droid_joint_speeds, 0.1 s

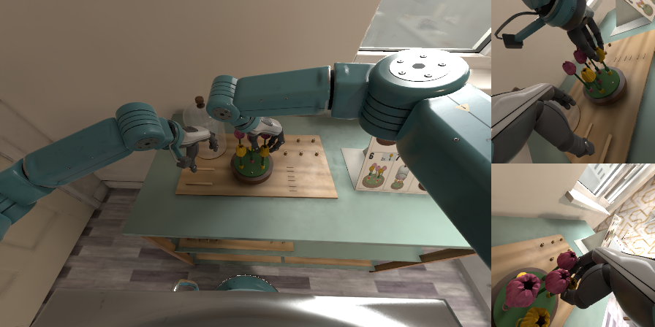R joints 99 -1 -105 77 77 -108 150, 501 -47 143, 0 0 -100, 30 -96 0, 23, tips 15 28 124, 25 65 126, 6 65 125. L joints 59 46 -61 122 45 -74 40, 472 133 130, 0 -1 -100, -88 47 -1, 79, tips 16 -1 125, 23 -93 126, 6 -95 125. Torso joints 302. Base. Camera 144 1 548, 59 1 -80, 2 -100 0

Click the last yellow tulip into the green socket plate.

[0.00, 0.00, 0.00, -0.01, 0.00, 0.00, 0.00, 0.74, -0.002, -0.024, 0.002, 0.000, 0.016, 0.002, -0.001, 0.015, 0.003, 0.51, -0.06, 0.30, -0.18, 0.62, -0.37, -0.22, 0.36, 0.000, -0.043, 0.002, -0.002, 0.056, -0.006, 0.001, 0.047, -0.002, 0.000, 0.000, 0.000, 0.00]
